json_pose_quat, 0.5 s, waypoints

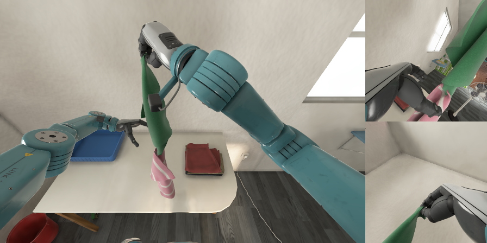R 457 89 901, 69 48 -53, 44 31 85, 0, tips 14 46 121, 21 55 126, 4 54 124. L 500 166 548, -58 -69 -43, -77 64 0, 80, tips 15 1 125, 21 -94 125, 4 -94 125. Base. Head 0 42. Camera 93 0 1012, 74 0 -67, 0 -100 0
{"right": {"position": [0.457, 0.089, 0.901], "rotation": [0.224, 0.404, 0.777, 0.428], "gripper": 0.000, "thumb": [0.014, 0.046, 0.121], "index": [0.021, 0.055, 0.126], "middle": [0.004, 0.054, 0.124]}, "left": {"position": [0.500, 0.166, 0.548], "rotation": [0.486, 0.358, -0.765, 0.226], "gripper": 0.080, "thumb": [0.015, 0.001, 0.125], "index": [0.021, -0.094, 0.125], "middle": [0.004, -0.094, 0.125]}, "base": [0.000, 0.000, 0.000], "head": [0.000, 0.734]}

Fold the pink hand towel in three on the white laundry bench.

{"right": {"thumb": [0.020, 0.076, 0.104], "index": [0.019, 0.030, 0.112], "middle": [0.005, 0.044, 0.118]}, "left": {"thumb": [0.015, 0.000, 0.125], "index": [0.021, -0.093, 0.125], "middle": [0.004, -0.093, 0.125]}}
